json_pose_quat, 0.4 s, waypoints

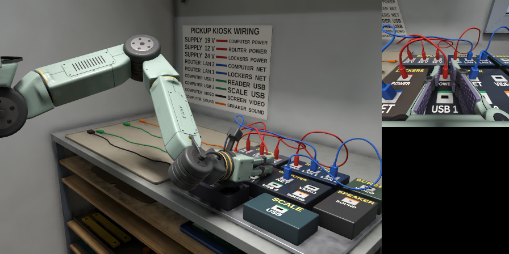R 710 -357 877, 97 1 -22, 1 -100 0, 22. Base. Camera 36 -839 1207, 65 71 -28, 74 -67 -1
{"arm": {"position": [0.710, -0.357, 0.877], "rotation": [0.003, -0.782, -0.003, -0.623], "gripper": 0.022}, "base": [0.000, 0.000, 0.000]}

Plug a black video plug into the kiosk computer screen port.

{"arm": {"position": [0.686, -0.355, 0.910], "rotation": [0.008, -0.839, -0.013, -0.543]}}
